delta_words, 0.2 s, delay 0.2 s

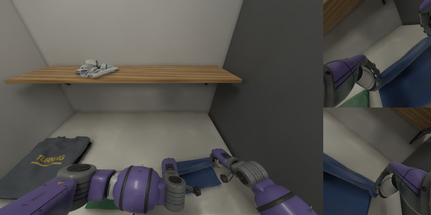R 276 573 312, -2 98 17, -11 -17 98, 0, tips 12 44 122, 17 59 126, 3 56 125, -12 50 122. L 45 574 263, -1 99 17, 6 17 -98, 0, tips 16 -43 122, 23 -58 125, 4 -57 124, -13 -52 122. Base. Head 0 34. Camera 1452, 0 56 83, 100 0 0

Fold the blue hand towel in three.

R right 3 down 31 near 24 tipnear 3 cw 1 tipright 1t506523488i503479491m501492496r500500500 L right 2 down 30 near 29 tipnear 3 cw 3t502479489i497517493m500507497r500500500 B500500500 E500500
